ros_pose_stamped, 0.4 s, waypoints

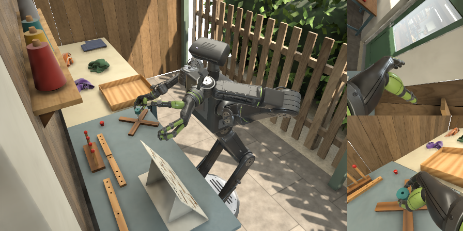R 289 -463 116, 66 34 -67, 49 -87 3, 21, tips 15 22 124, 14 71 125, 7 45 63, -11 43 56, -22 41 51. L 485 333 649, 97 -26 -2, -24 -91 32, 96, tips 15 12 123, 21 -106 124, 4 -106 125, -13 -107 122, -28 -104 102. Base. Camera 741 933 1151, -37 -71 -60, -88 48 -2
right_pose: {position: {x: 0.2894, y: -0.4633, z: 0.1159}, orientation: {x: -0.882, y: -0.237, z: -0.398, w: 0.088}}
right_gripper: {position: 0.0210}
right_thumb: {thumb_x: 0.0154, thumb_y: 0.0221, thumb_z: 0.1242}
right_index: {index_x: 0.0143, index_y: 0.0711, index_z: 0.1252}
right_middle: {middle_x: 0.0065, middle_y: 0.0451, middle_z: 0.0630}
right_ring: {ring_x: -0.0105, ring_y: 0.0431, ring_z: 0.0558}
right_little: {little_x: -0.0219, little_y: 0.0414, little_z: 0.0508}
left_pose: {position: {x: 0.4848, y: 0.3332, z: 0.6490}, orientation: {x: 0.714, y: 0.024, z: 0.669, w: 0.205}}
left_gripper: {position: 0.0960}
left_thumb: {thumb_x: 0.0150, thumb_y: 0.0120, thumb_z: 0.1231}
left_index: {index_x: 0.0211, index_y: -0.1057, index_z: 0.1242}
left_middle: {middle_x: 0.0040, middle_y: -0.1062, middle_z: 0.1253}
left_ring: {ring_x: -0.0126, ring_y: -0.1069, ring_z: 0.1215}
left_little: {little_x: -0.0282, little_y: -0.1044, little_z: 0.1022}
base: {forward: 0.0000, left: 0.0000, turn_left: 0.000}

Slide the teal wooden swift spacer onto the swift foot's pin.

right_pose: {position: {x: 0.2896, y: -0.4625, z: 0.1181}, orientation: {x: -0.882, y: -0.237, z: -0.398, w: 0.088}}
right_gripper: {position: 0.0064}
right_thumb: {thumb_x: 0.0163, thumb_y: 0.0363, thumb_z: 0.1211}
right_index: {index_x: 0.0166, index_y: 0.0553, index_z: 0.1214}
right_middle: {middle_x: 0.0066, middle_y: 0.0444, middle_z: 0.0629}
right_ring: {ring_x: -0.0108, ring_y: 0.0434, ring_z: 0.0556}
right_little: {little_x: -0.0215, little_y: 0.0414, little_z: 0.0508}
left_pose: {position: {x: 0.4846, y: 0.3334, z: 0.6490}, orientation: {x: 0.714, y: 0.024, z: 0.669, w: 0.205}}
base: {forward: 0.0000, left: 0.0002, turn_left: 0.000}
